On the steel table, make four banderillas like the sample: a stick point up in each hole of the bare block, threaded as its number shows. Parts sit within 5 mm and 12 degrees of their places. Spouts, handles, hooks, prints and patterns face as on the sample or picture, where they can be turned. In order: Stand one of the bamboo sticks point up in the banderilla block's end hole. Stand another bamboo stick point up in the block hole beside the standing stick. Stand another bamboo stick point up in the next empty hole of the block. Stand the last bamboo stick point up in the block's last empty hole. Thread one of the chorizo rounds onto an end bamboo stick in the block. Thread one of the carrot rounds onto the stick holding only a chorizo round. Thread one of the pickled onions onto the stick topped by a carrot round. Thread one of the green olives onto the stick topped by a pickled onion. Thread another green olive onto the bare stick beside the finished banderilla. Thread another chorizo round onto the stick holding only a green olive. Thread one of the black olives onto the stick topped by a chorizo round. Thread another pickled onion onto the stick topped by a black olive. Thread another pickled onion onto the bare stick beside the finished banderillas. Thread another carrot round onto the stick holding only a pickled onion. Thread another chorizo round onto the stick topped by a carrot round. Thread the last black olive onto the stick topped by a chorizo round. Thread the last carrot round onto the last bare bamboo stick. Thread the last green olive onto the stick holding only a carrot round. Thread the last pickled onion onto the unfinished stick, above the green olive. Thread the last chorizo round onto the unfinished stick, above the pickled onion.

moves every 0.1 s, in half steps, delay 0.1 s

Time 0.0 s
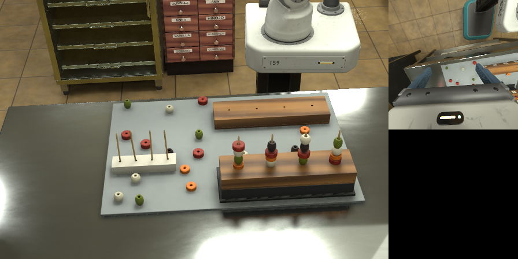C541 R464673604500600500600500496110e549598636

hold
R502502494
R502506484
R506512468502500500500
R508518452502498500500
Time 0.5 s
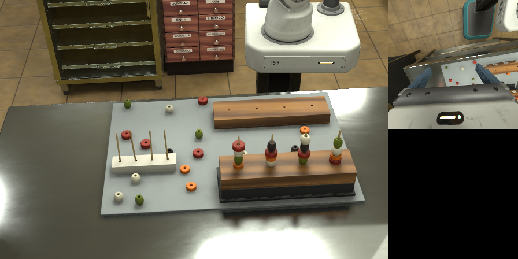C541 R464674602500600500600500496110e549598636

R510526432502498500500
R512534416504498500500
R514540404504498500500
R516540398504498500500
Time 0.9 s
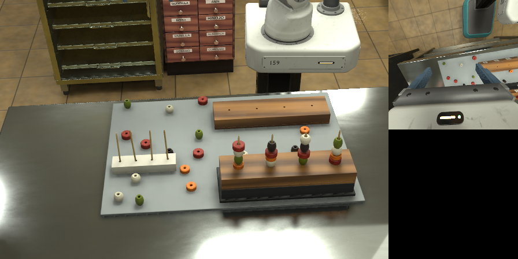C541 R466680588500600503600500497110e545599632

R516540398502498500500
R514540398504496500460
R516542398504496500460
R516542396504498500460
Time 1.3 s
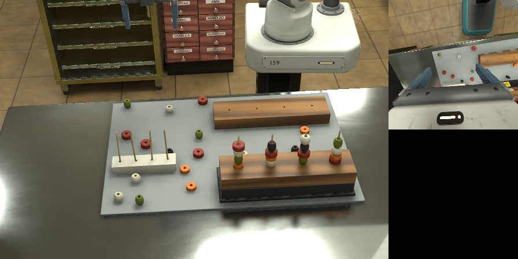C541 R469688567500600506600500499110e539602622

R516542398502498500460
R516542398502498500460
R516542398502498500460
R516542398504498500460
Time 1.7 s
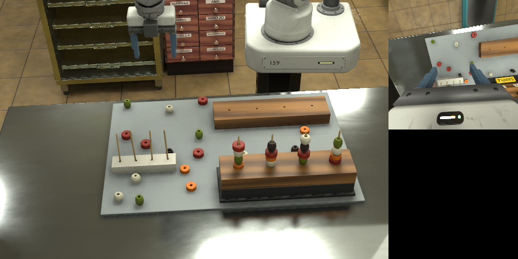C541 R472696547500600509600500500076e533608608

R516542400504496500460
R516542400502496500463
R514542400502498500500
R514542404504498500500
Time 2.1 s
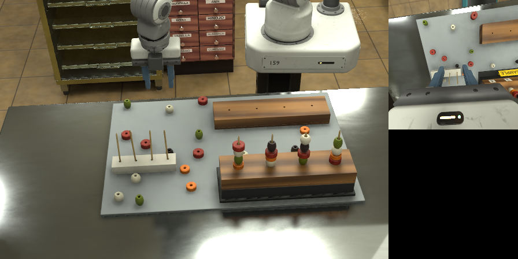C541 R476704527500599511600500502040e528617593

R512538414
R512532430502498500500
R508524450
R504518468
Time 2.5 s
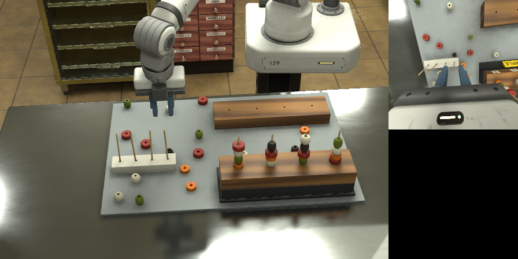C541 R478712510500599514600500504025e526629580

R502512482
hold
R502500498
hold
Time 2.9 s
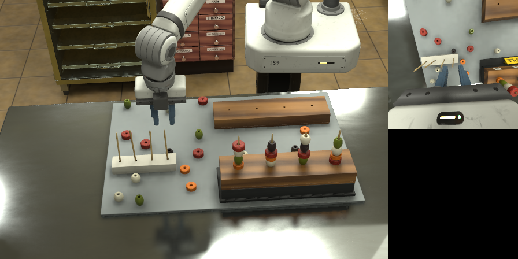C541 R478714507500599514600500504025e525633576

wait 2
R498510500502498500500
R498524498
R498544496504500498500
R498556496504500498488
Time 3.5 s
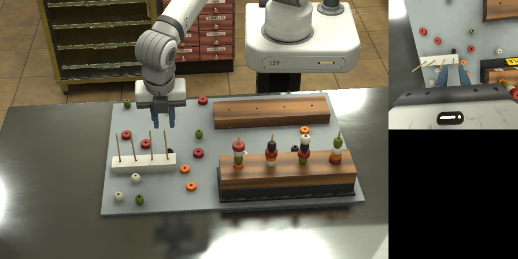C541 R478717507500599515600500504025e525635575

R498570498
R500574500502500500500
R502566502
R502552500
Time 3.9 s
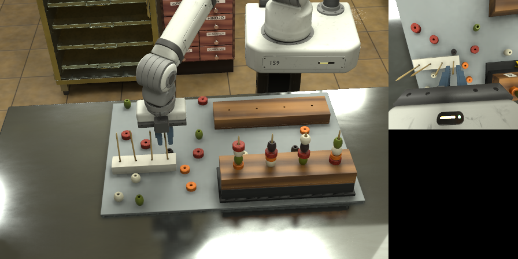C541 R478731506500599517600499504013e523640572

R500534500
R500520500
hold
hold
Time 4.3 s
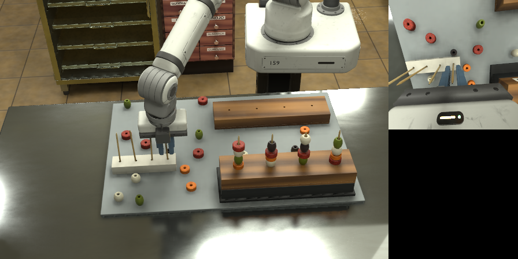C541 R478737506500599517600499504013e522643570

hold
R500498502500500500486
hold
hold
R500500500
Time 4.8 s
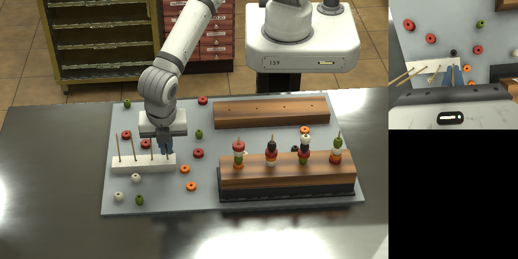C541 R478737506500599517600499504003e522643570

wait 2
R500494500
R500484500
R504466502
R512450504
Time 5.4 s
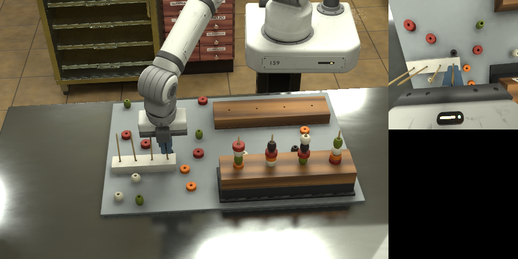C541 R478736506500599517600499504003e522643570

R536448514
R572456526
R596468536
R606478540
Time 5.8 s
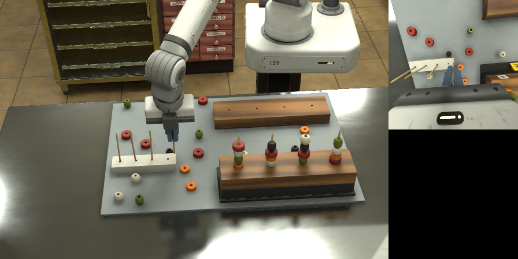C541 R485727509500599517600499504003e527634574

R608486542498500500500
R608490542
R610490542
R610494540
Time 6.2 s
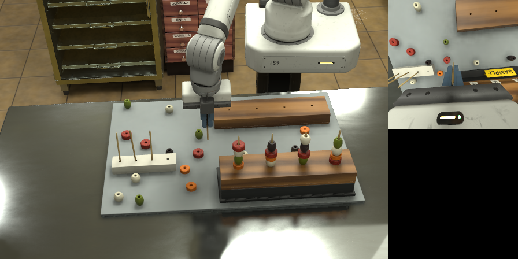C541 R506723517500599515600500504003e539621582

R610496540
R610498542
R610498542498498500500
R610498542
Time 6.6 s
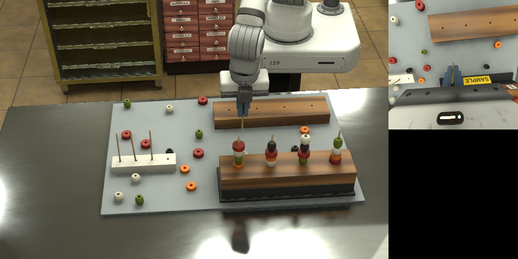C541 R528723525499599515600500504003e550613590

R610500542
R608500540
R606502540
R606502540498500498500
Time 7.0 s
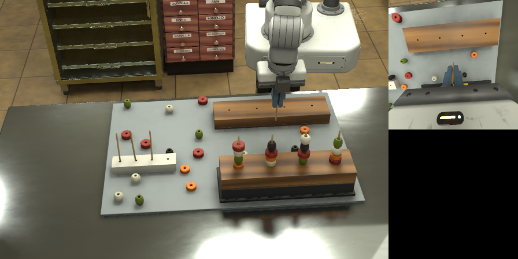C541 R550723533499599515600500505003e560607597

R596502536
R580502530
R558502522
R540502514500500500500
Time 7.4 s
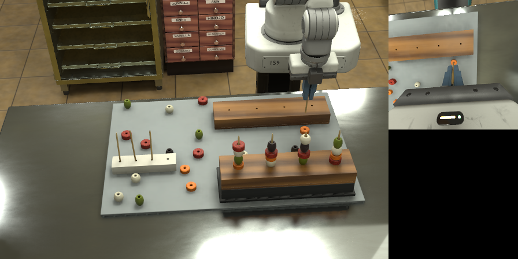C541 R569723541499599514600500505003e567604603

R524500508
R510500504
hold
R500500500
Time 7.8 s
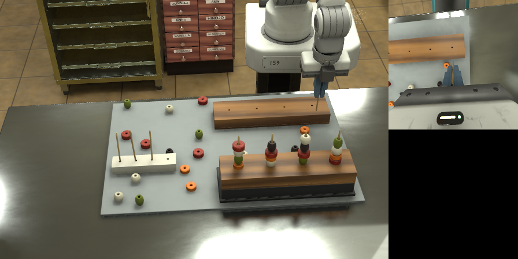C541 R575724543499599513600500505003e569604604

hold
hold
R498502510
R498504522
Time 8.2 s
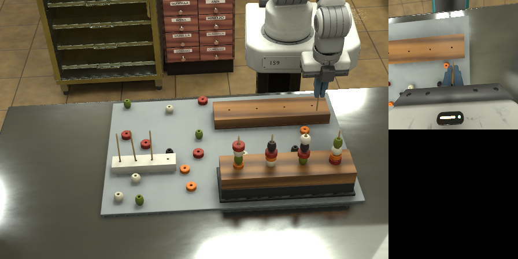C541 R575724543499599514600500505003e569604604

R496506538
R496510546
R496514544
R496514538502500500500
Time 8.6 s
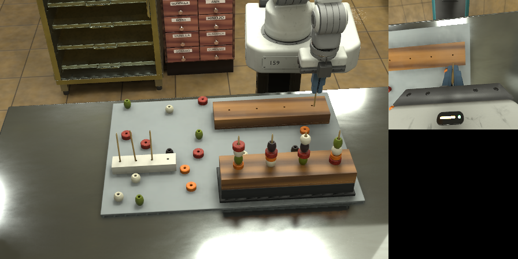C541 R574725549499599513600500505003e569602608

R498512524
R498510512
R500510504
R500508502
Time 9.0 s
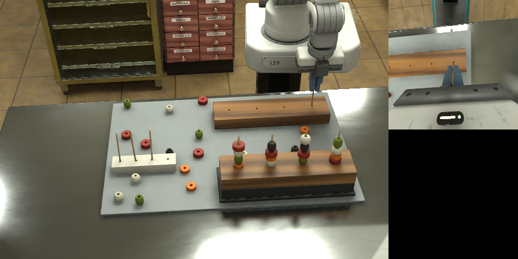C541 R574728555499599514600500505003e569602609

R500508500
R500508500
hold
hold
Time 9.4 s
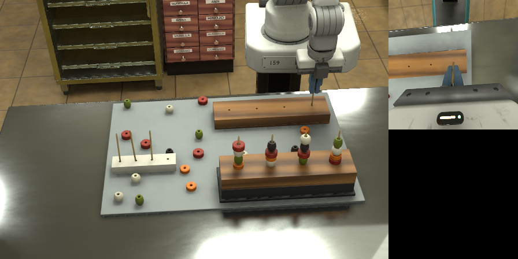C541 R574730555499599514600500505003e569602608

hold
R500508500
R500518500
R500524500
R500524500
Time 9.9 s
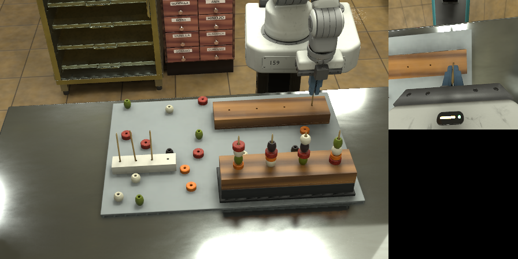C541 R574731555499599514600500505003e569603606

R500518500
R500514500
hold
R500504502500500500519
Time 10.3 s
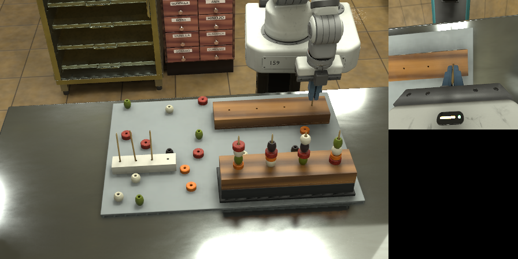C541 R574735554499599514600500505003e569604603

hold
hold
hold
hold
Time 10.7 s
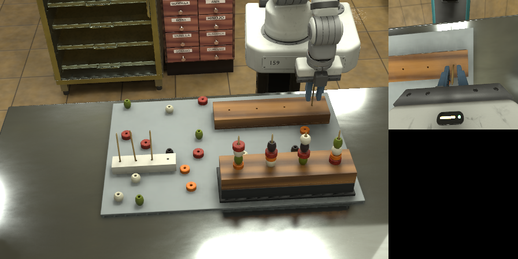C541 R574736555499599514600500505021e569604603

hold
R500498500
R500488500
R498474500
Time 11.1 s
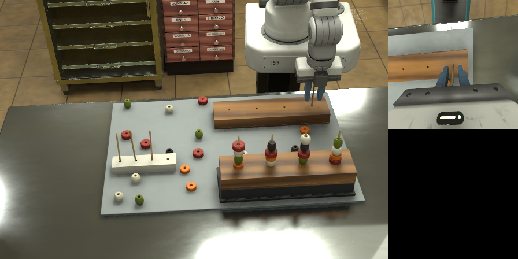C541 R574736555499599514600500505022e569604603

R498454498
R496436498
R492414496
R486398494
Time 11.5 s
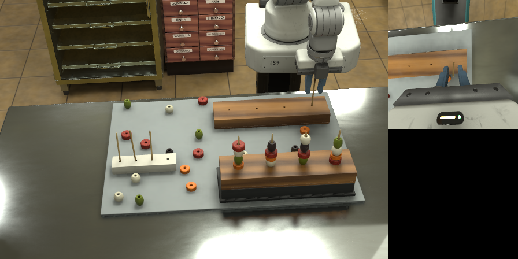C541 R573728554499599514600500505022e569602609

R476388490
R468388486
R458392480
R448396476
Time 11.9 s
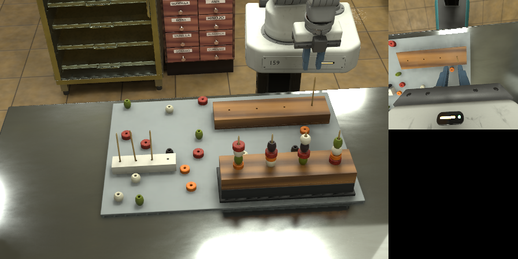C541 R569706552499599514600500505022e567598622

R436404470500500500500
R426414466
R416426460
R408438458500500500504
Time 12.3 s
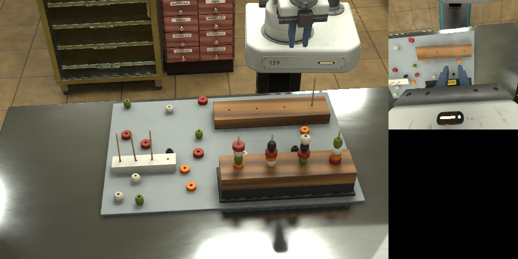C541 R558687547500599513600500505022e565597626

R400452454
R396462452
R394476450
R392488450
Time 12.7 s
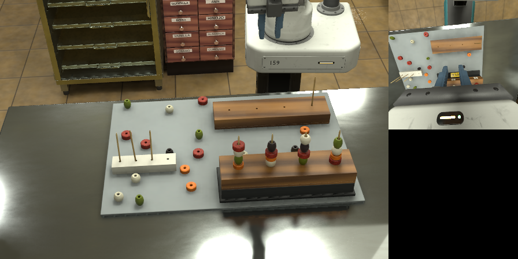C541 R538676538500599513600499505026e560599618

R392500450
R392508450
R392518450
R394526452
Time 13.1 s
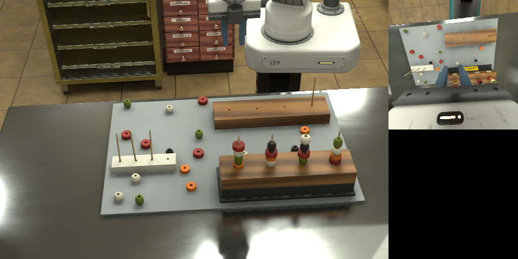C541 R517675528500599514600499505026e551604605

R396536454
R400544454
R402552454
R406560456
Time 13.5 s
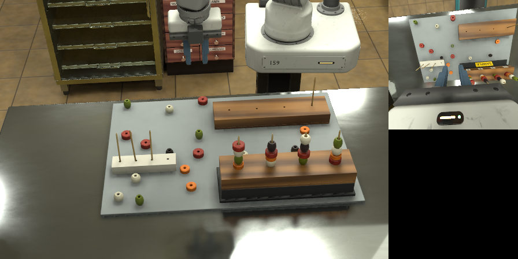C541 R496681519500599514600499505026e539614592

R412570460
R420578462
R432586468
R444590474
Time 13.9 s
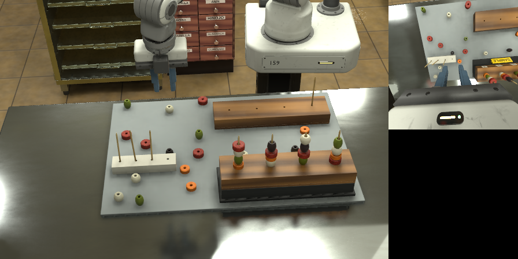C541 R478695510500599514600499505026e527628581

R462584484
R478570490
R490552494
R496534498
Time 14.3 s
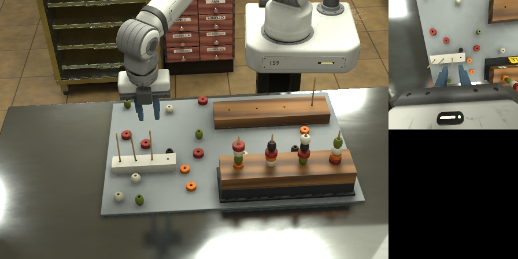C541 R470711506500599514600499505026e520638575

R498518500
hold
hold
hold
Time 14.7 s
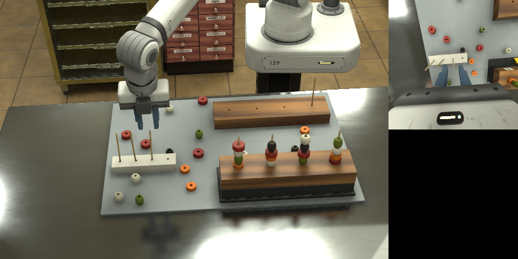C541 R469716506500599514600500505026e519640574

hold
R502510500502500502500
R502522500
R502540498502500504500
R500552498502500506488
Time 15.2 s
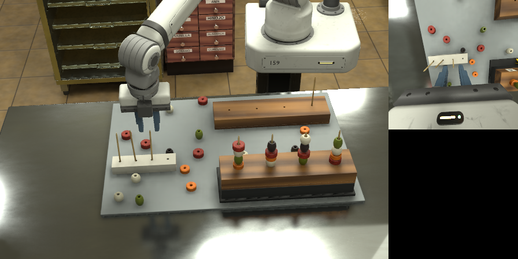C541 R469719506499599514600501505026e519640573

R500566500
R498570500
R498564500
R498550500
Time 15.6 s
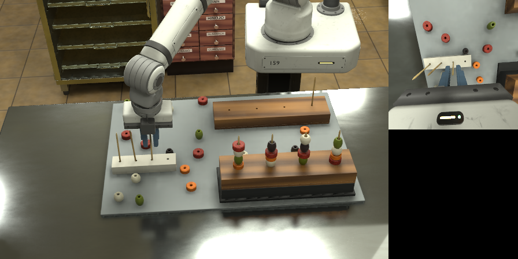C541 R469732506496599515600503505014e519644571

R500532500
R500516500
R500506502
R500502502
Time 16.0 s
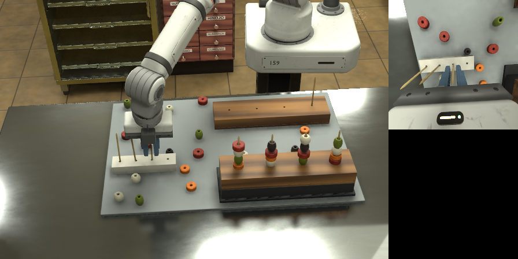C541 R469738506496599515600503505014e518647570

hold
R500498500500500500486
hold
R500500500
hold
